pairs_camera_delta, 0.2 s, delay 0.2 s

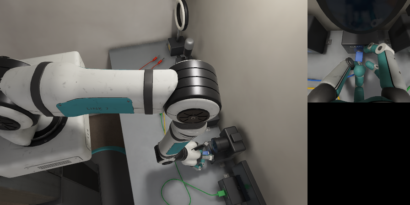R 221 231 894, 72 19 67, -40 90 18, 28, tips 0 16 125, 34 -13 147, 14 23 142, 13 -17 91, -24 -7 144. Base. Camera 936, 0 -50 -87

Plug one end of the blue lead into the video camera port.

position x=-13 y=+3 z=+0 rotation rx=-0.5 ry=-0.5 rz=+0.3 grip=+1 thumb thumb_x=+0 thumb_y=+3 thumb_z=-4 index index_x=-8 index_y=+6 index_z=+0 middle middle_x=+0 middle_y=-2 middle_z=+3 ring ring_x=-1 ring_y=+0 ring_z=+2 little little_x=+0 little_y=+0 little_z=+1 | base forward=+0 left=+0 turn_left=+0.0
